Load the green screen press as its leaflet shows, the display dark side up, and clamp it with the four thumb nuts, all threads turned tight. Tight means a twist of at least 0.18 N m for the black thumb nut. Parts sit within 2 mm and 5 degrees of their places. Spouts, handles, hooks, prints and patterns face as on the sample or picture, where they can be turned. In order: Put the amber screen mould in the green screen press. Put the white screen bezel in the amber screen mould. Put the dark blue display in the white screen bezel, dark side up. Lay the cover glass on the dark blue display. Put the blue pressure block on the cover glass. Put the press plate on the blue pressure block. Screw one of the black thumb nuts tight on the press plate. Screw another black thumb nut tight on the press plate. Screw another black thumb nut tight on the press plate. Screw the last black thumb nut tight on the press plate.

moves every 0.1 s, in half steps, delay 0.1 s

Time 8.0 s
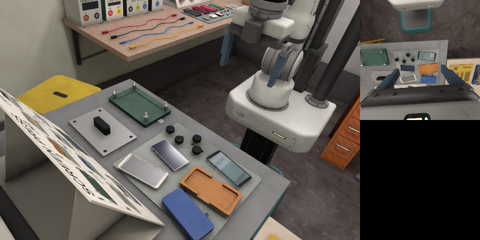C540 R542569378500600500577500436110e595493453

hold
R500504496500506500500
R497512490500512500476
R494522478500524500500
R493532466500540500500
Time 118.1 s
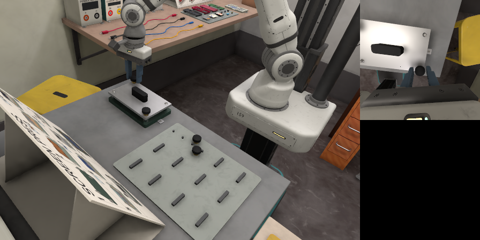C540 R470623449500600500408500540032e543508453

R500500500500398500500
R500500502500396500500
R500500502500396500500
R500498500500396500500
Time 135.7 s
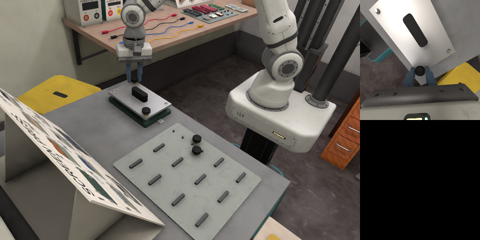C540 R470624449500600500403500477025e543508453

R500500502500610500500
R500500502500610500500
R500500502500610500500
R500500502500606500500
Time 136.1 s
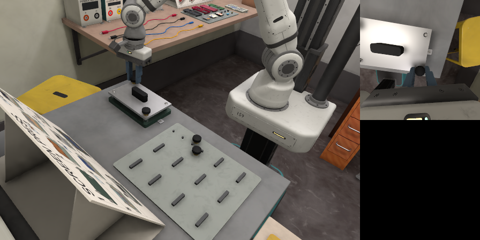C540 R470624449500600500417500556025e543508453

R500500500500464500500
hold
R500500500500452500504
hold
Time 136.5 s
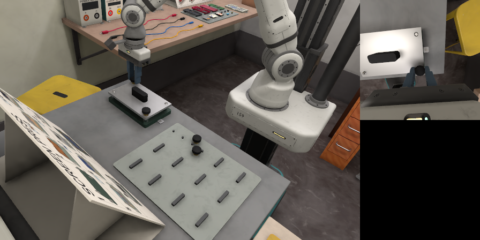C540 R470624449500600500422500563025e543508453

hold
R500500500500510500490
R500500500500522500500
R500500500500524500500
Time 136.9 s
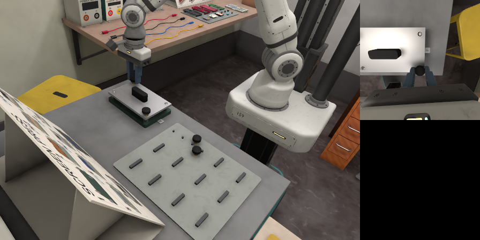C540 R470624449500600500421500561025e543508453

R500500500500522500500
hold
R500500500500506500500
hold
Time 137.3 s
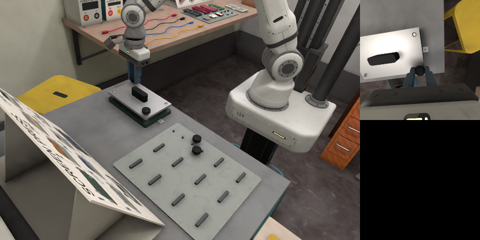C540 R470624449500600500430500571025e543508453

hold
R500500500500514500500
R500500500500524500500
R500500500500526500500
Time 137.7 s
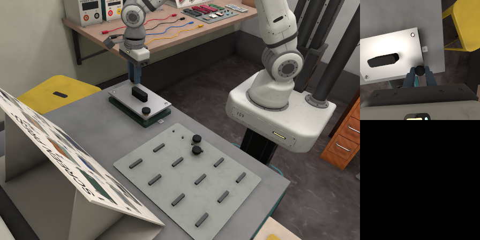C540 R470624449500600500434500575025e543508453

R498500500500522500500
R498500500500516500500
hold
hold
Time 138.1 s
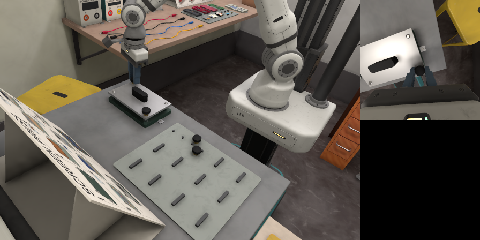C540 R470624449500600500443500582025e543508453

R498498500500504500510
hold
R500496500
R502496500
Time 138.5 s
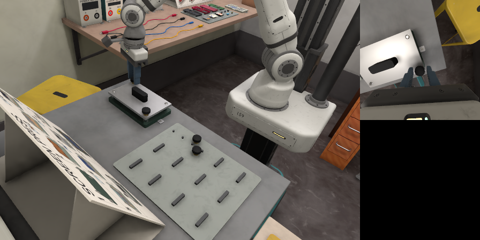C540 R469624449500600500444500583035e543508453

R500492500500500500500
R500486500
R500482500
R502480500500498500500
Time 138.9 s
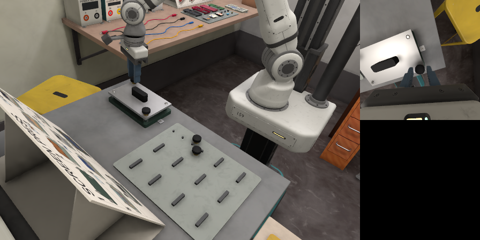C540 R470621449500600500444500583035e544507453

R506480495500492500500
R511480487500482500500
R518484478500464500500
R525488470500448500503
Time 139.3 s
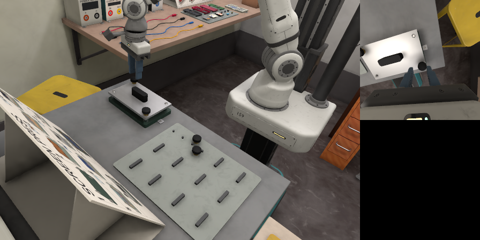C540 R471617447500600500436500577035e547506452

R535490459500434500500
R544492450500422500500
R547494446500412500500
R549496444500406500500
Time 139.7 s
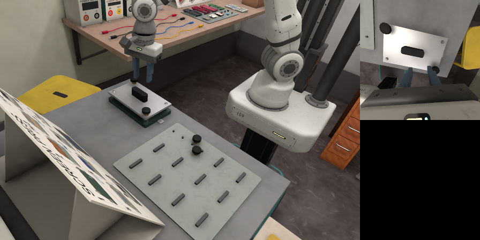C540 R480615438500600500406500533038e553502450

R551500443498404500500
R551502441498404500500
R553504441500404498500
R551508441500402498500
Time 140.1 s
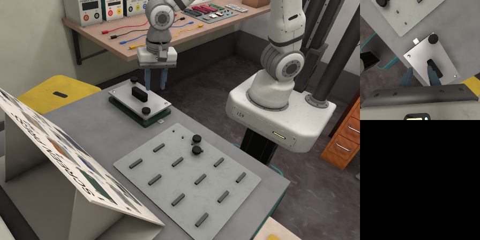C540 R491615425499600499407499462038e561500446

R551510441500402500500
R551512443500404500500
R553514443500404500500
R551516441500404498500
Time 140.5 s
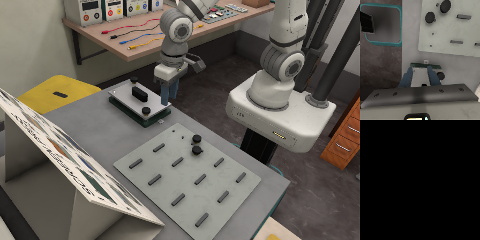C540 R503618413500600500457500410038e566498442

R551516441500404498500
R551518443498404498500
R549516446498408500500
R548516448500414500500
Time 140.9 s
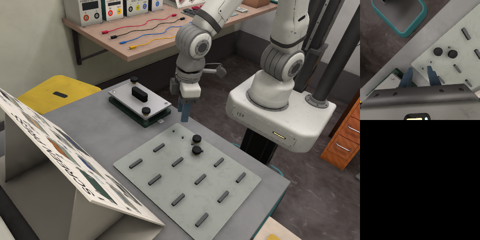C540 R514622400500600500528500404038e569498438

R540514454500424500500
R533514463500438498500
R524512474500454498500
R516508481498468500500
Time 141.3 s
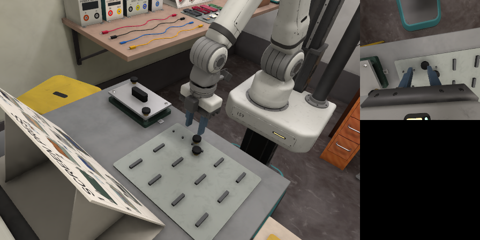C540 R522625391501600500573500432038e570499433

R511504489498480500500
R506502495500490500500
R502500498
hold
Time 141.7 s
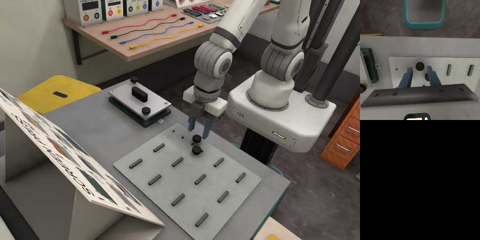C540 R524626389500600500582500442038e570499432

hold
R500500500
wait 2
R500506500
R500512502
R500516502
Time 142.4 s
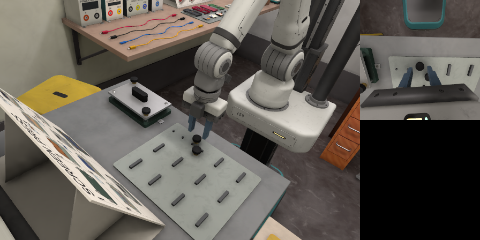C540 R524626389500600500581500442038e570499431

R500520500
R500520500
R500516500
R500512500
